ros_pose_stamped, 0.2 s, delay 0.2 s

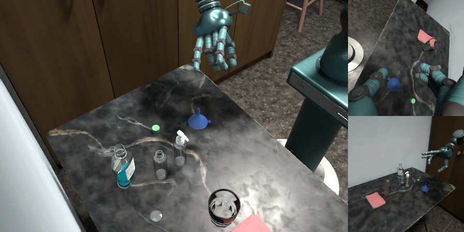R 457 -121 242, 15 71 -69, 84 28 47, 63, tips 0 -46 145, 35 102 129, 12 35 147, -12 35 147, -35 102 129. Camera 960 374 862, -35 -53 -77, -82 57 -2
pose: {position: {x: 0.4566, y: -0.1210, z: 0.2419}, orientation: {x: -0.472, y: -0.788, z: -0.373, w: 0.127}}
gripper: {position: 0.0628}
thumb: {thumb_x: 0.0000, thumb_y: -0.0463, thumb_z: 0.1445}
index: {index_x: 0.0345, index_y: 0.1025, index_z: 0.1287}
middle: {middle_x: 0.0115, middle_y: 0.0347, middle_z: 0.1465}
ring: {ring_x: -0.0115, ring_y: 0.0347, ring_z: 0.1465}
little: {little_x: -0.0345, little_y: 0.1025, little_z: 0.1287}

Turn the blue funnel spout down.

pose: {position: {x: 0.4537, y: -0.1548, z: 0.1941}, orientation: {x: -0.611, y: -0.602, z: -0.486, w: 0.167}}
gripper: {position: 0.0432}
thumb: {thumb_x: 0.0000, thumb_y: -0.0312, thumb_z: 0.1426}
index: {index_x: 0.0345, index_y: 0.1005, index_z: 0.1307}
middle: {middle_x: 0.0115, middle_y: 0.0234, middle_z: 0.1446}
ring: {ring_x: -0.0115, ring_y: 0.0234, ring_z: 0.1446}
little: {little_x: -0.0345, little_y: 0.1005, little_z: 0.1307}
